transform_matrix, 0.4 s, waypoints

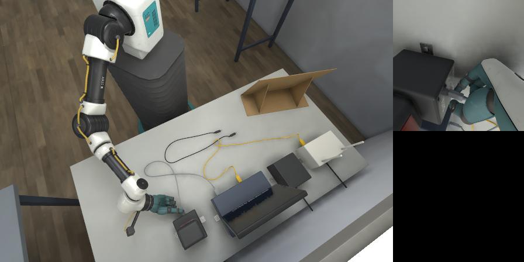R 517 -563 849, 92 38 -8, -6 -6 -100, 3, tips 15 36 123, 15 65 126, 6 45 63, -10 43 56, -22 42 51. Base. Camera 560 -522 1682, -18 34 -92, 88 48 1
matrix: 0.380 -0.063 0.923 0.517 -0.924 -0.063 0.377 -0.563 0.035 -0.996 -0.082 0.849; gripper: 0.003; thumb: 0.015 0.036 0.123; index: 0.015 0.065 0.126; middle: 0.006 0.045 0.063; ring: -0.010 0.043 0.056; little: -0.022 0.042 0.051
base: 0.000 0.000 0.000

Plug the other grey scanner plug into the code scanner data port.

matrix: 0.396 -0.203 0.895 0.507 -0.902 -0.266 0.339 -0.575 0.169 -0.942 -0.289 0.858; gripper: 0.011; thumb: 0.015 0.029 0.124; index: 0.014 0.066 0.125; middle: 0.006 0.045 0.071; ring: -0.010 0.040 0.064; little: -0.021 0.039 0.058
